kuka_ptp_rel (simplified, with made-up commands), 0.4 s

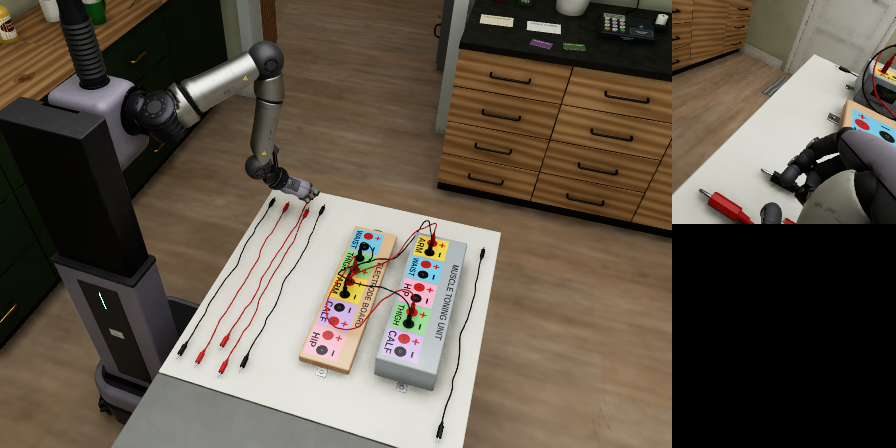R joints 120 37 -27 130 5 61 54, 298 -422 49, 47 0 -88, 1 -100 1, 10, tips 15 24 90, 15 55 92, 5 37 62, -8 34 55. Torso joints 827. Base. Camera -890 -952 1185, 68 25 -69, 35 -94 1

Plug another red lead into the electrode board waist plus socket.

PTP_REL {A1 -1.36, A2 0.44, A3 1.27, A4 -0.84, A5 0.47, A6 0.35, A7 -0.34}
GRIP(9.8)
